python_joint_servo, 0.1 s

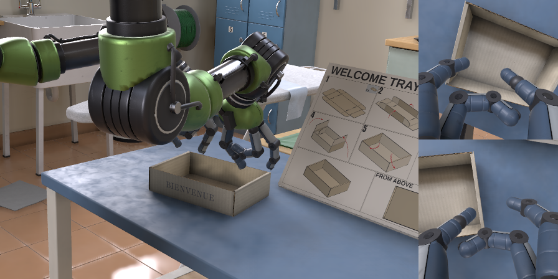R joints -7 -3 101 32 -80 87, 511 -126 102, 32 -10 -94, 4 -99 12, 14, tips 0 -26 146, 12 33 147, -12 -22 98. L joints -20 0 97 28 -63 119, 511 32 102, 22 4 -98, 31 -95 4, 15, tips 0 26 146, 12 -33 146, -12 21 91. Torso joints 766. Base. Camera -460 -764 504, 76 58 -30, 62 -78 5
right.servo_j([-0.129, -0.050, 1.758, 0.567, -1.389, 1.514])
right.gripper.move(0.014)
right.move_thumb(0.000, -0.026, 0.146)
right.move_index(0.012, 0.033, 0.147)
right.move_middle(-0.012, -0.022, 0.098)
left.servo_j([-0.347, -0.002, 1.699, 0.493, -1.104, 2.069])
left.gripper.move(0.015)
left.move_thumb(0.000, 0.026, 0.146)
left.move_index(0.012, -0.033, 0.146)
left.move_middle(-0.012, 0.021, 0.091)
torso.move(0.766)
base.move(0.000, 0.000, 0.000)

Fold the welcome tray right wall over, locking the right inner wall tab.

right.servo_j([-0.112, -0.089, 1.829, 0.573, -1.417, 1.512])
right.gripper.move(0.029)
right.move_thumb(0.000, -0.034, 0.146)
right.move_middle(-0.012, 0.011, 0.134)
left.servo_j([-0.327, -0.066, 1.795, 0.490, -1.146, 2.014])
left.gripper.move(0.027)
left.move_thumb(0.000, 0.034, 0.145)
left.move_index(0.012, -0.033, 0.147)
left.move_middle(-0.012, -0.011, 0.130)
